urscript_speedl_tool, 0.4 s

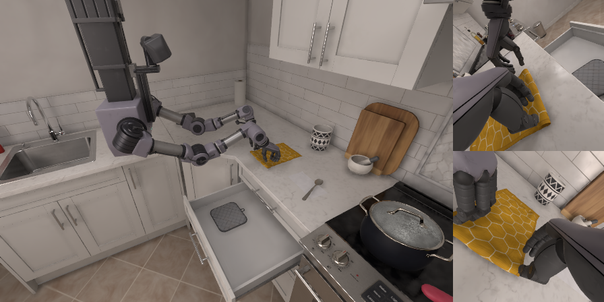R 226 707 1022, 0 100 0, 89 0 45, 24, tips 15 28 124, 22 66 125, 5 67 125, -13 67 122, -32 68 110. L 154 707 1160, 0 100 0, -47 0 88, 25, tips 15 -27 124, 22 -66 125, 5 -66 126, -13 -67 122, -32 -67 109. Base. Camera 1052, -1 53 85, 100 3 0

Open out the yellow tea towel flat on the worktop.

speedl(in_tool([0.000, 0.006, 0.062, 0.00, 0.00, 0.00]), a=5) # right
rq_move(191) # right
set_thumb([0.000, 0.000, 0.000]) # right
set_index([0.000, 0.000, 0.000]) # right
set_middle([0.000, 0.000, 0.000]) # right
set_ring([0.000, 0.000, 0.000]) # right
set_little([0.000, 0.000, 0.000]) # right
speedl(in_tool([-0.006, -0.001, 0.062, 0.00, 0.00, 0.00]), a=5) # left
rq_move(190) # left
set_thumb([0.000, 0.000, 0.000]) # left
set_index([0.000, 0.000, 0.000]) # left
set_middle([0.000, 0.000, 0.000]) # left
set_ring([0.000, 0.000, 0.000]) # left
set_little([0.000, 0.000, 0.000]) # left
set_base([0.000, 0.000, 0.000])
